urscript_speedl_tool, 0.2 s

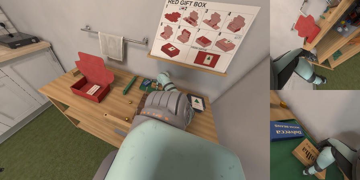R 258 576 627, 0 100 0, 32 0 95, 69, tips 12 -2 105, 18 80 105, 3 80 105. L -463 473 -21, -15 98 14, -14 12 -98, 63, tips 12 -2 104, 18 -77 106, 3 -78 105. Base. Head -66 44. Camera 595, 5 72 69, 100 -7 0

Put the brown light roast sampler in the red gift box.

speedl(in_tool([0.000, 0.000, 0.000, 0.00, 0.00, 0.00]), a=5) # right
rq_move(67) # right
set_thumb([-0.001, 0.023, 0.000]) # right
set_index([0.000, -0.025, 0.000]) # right
set_middle([0.000, -0.028, 0.000]) # right
speedl(in_tool([0.000, 0.000, 0.000, 0.00, 0.00, 0.00]), a=5) # left
rq_move(54) # left
set_thumb([0.000, 0.000, 0.000]) # left
set_index([0.000, 0.000, 0.000]) # left
set_middle([0.000, 0.000, 0.000]) # left
set_base([0.000, 0.000, 0.00])
set_head([0.00, 0.00])
